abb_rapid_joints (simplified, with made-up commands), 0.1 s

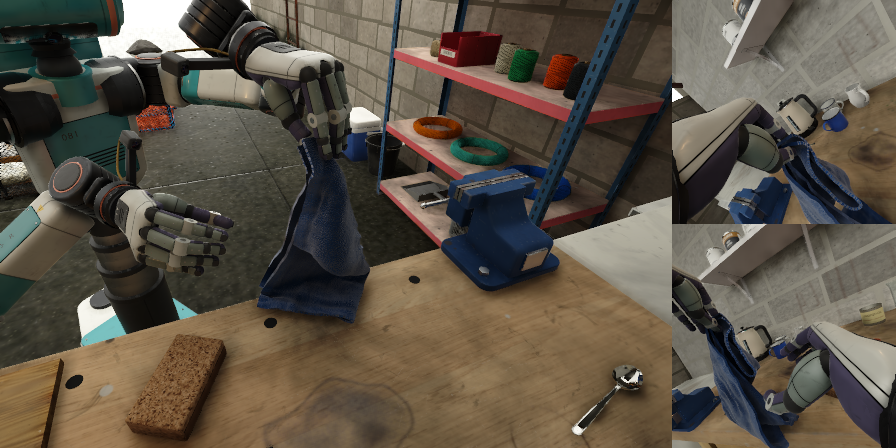R joints 48 37 -41 133 -9 -74 118, 592 -91 292, 75 58 -31, 66 -68 32, 58, tips 15 11 122, 21 84 123, 4 84 123, -12 85 120, -28 85 105. L joints 97 17 -59 90 30 -81 53, 704 -12 404, 52 -6 -85, -85 9 -52, 0, tips 16 -39 123, 22 -53 120, 3 -49 124, -13 -47 119, -28 -50 106. Torso joints 274. Camera 914 -319 566, -44 69 -58, 84 55 2
T_ROB_R: MoveAbsJ [48.1,36.9,-41.1,132.6,-8.5,-74.0,117.6], v10, fine, tool0;
T_ROB_R: g_MoveTo 57.9;
T_ROB_R: Set_thumb [15.2,10.9,121.8];
T_ROB_R: Set_index [20.9,83.6,123.1];
T_ROB_R: Set_middle [4.0,84.0,122.9];
T_ROB_R: Set_ring [-12.3,84.7,119.5];
T_ROB_R: Set_little [-28.0,85.4,105.5];
T_ROB_L: MoveAbsJ [97.0,17.4,-59.3,89.7,29.6,-81.2,52.6], v10, fine, tool0;
T_ROB_L: g_MoveTo 0.0;
T_ROB_L: Set_thumb [16.1,-39.0,122.8];
T_ROB_L: Set_index [21.6,-52.6,120.5];
T_ROB_L: Set_middle [2.8,-48.5,123.7];
T_ROB_L: Set_ring [-12.8,-47.1,119.0];
T_ROB_L: Set_little [-27.8,-49.6,106.1];
Set_torso [274.5];

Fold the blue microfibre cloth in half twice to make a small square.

T_ROB_R: MoveAbsJ [48.0,36.9,-41.1,132.8,-8.5,-74.0,117.6], v10, fine, tool0;
T_ROB_R: g_MoveTo 58.8;
T_ROB_R: Set_thumb [15.2,11.1,122.5];
T_ROB_R: Set_middle [4.1,84.2,123.0];
T_ROB_R: Set_ring [-12.2,84.9,119.5];
T_ROB_R: Set_little [-28.0,85.4,105.1];
T_ROB_L: MoveAbsJ [96.8,14.5,-60.2,85.4,27.9,-79.0,52.7], v200, fine, tool0;
T_ROB_L: Set_thumb [21.3,-78.8,97.7];
T_ROB_L: Set_index [18.4,-29.6,109.0];
T_ROB_L: Set_middle [5.8,-35.4,116.5];
T_ROB_L: Set_ring [-12.8,-47.8,119.4];
T_ROB_L: Set_little [-27.6,-49.4,106.6];
